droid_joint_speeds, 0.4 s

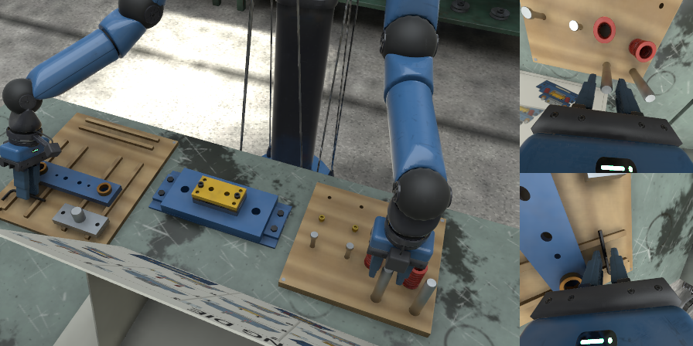R joints 35 26 54 14 -58 57, 582 -518 16, 43 -6 -90, 89 -12 43, 18. L joints 6 41 49 0 -89 -11, 660 276 105, 0 -1 -100, 9 100 -1, 37. Torso joints 825. Base. Camera 1111 138 842, -64 -14 -75, -22 98 1

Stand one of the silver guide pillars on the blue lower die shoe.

[0.00, -0.09, 0.40, -0.04, -0.32, -0.01, 0.38, 0.00, 0.01, -0.03, 0.00, 0.02, 0.00, 1.00, 0.000, 0.000, 0.000, 0.000]
